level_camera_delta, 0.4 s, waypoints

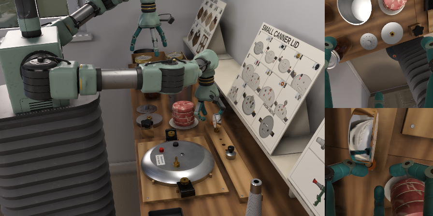R 149 629 1223, 4 100 1, -96 3 27, 38, tips 0 -28 133, 24 13 133, -23 14 132. L -66 374 1377, 0 100 0, 29 0 -96, 142, tips 0 82 147, 71 -41 147, -71 -41 147. Base. Camera 673, -2 43 90, 100 5 0

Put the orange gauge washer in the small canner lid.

R522524496499495501500t500500500i500500500m500500500 L500500500 B500500500
